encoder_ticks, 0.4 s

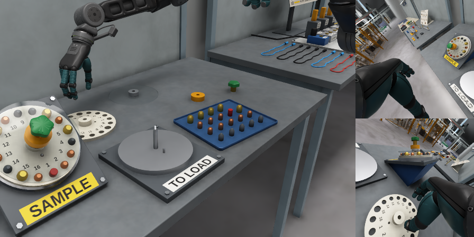R joints 15 41 -12 72 61 -51 -32, 572 -443 126, 0 0 -100, 93 36 0, 60, tips 15 9 124, 24 84 126, 6 85 125, -10 40 66. L joints 27 -7 -20 122 -11 -115 15, 499 94 436, 0 0 -100, -100 0 0, 96, tips 15 12 123, 21 -106 124, 4 -106 125, -13 -107 122. Torso joints 562. Base. Camera 1038 378 507, -65 -60 -47, -68 73 1
2222,2512,1909,2864,2744,1472,1684,60,15,9,124,24,84,126,6,85,125,-10,40,66,2355,1969,1815,3439,1923,742,2214,96,15,12,123,21,-106,124,4,-106,125,-13,-107,122,562,0,0,2048

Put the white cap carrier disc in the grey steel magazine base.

2257,2442,1890,2698,2778,1553,1550,46,15,15,124,24,81,126,6,80,125,-10,40,65,2355,1969,1815,3439,1924,742,2214,96,15,12,123,21,-106,124,4,-106,125,-13,-107,122,562,0,0,2048
